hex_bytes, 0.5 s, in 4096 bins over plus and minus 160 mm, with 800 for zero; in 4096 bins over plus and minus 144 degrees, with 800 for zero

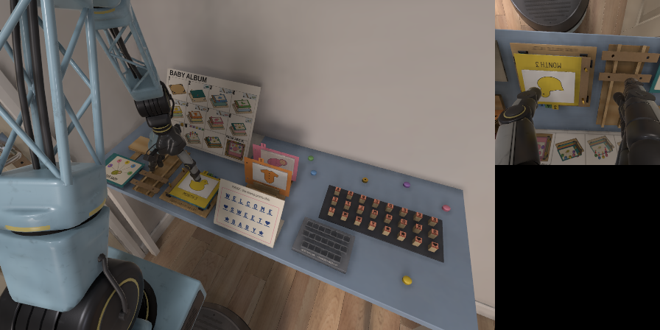R -275 650 603, 0 100 0, -90 0 44, 136, tips 0 -81 179, 30 93 179, 0 79 180, -30 96 176. Base. Camera 1540, -3 73 68, 100 4 0

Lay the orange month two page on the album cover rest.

7E47AA7688008008000648008097F38007A38068007E37F68007BA7FD800800800
